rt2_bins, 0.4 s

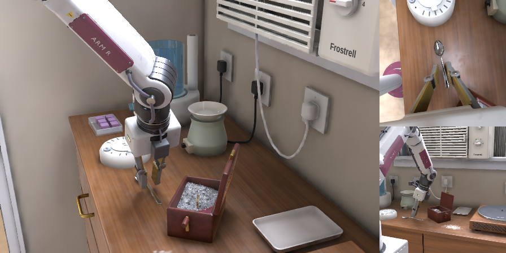R 583 114 38, 3 39 -92, 99 9 7, 19. Camera 374 -711 527, 32 86 -40, 94 -35 0

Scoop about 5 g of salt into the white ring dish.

0 128 127 128 142 130 129 221
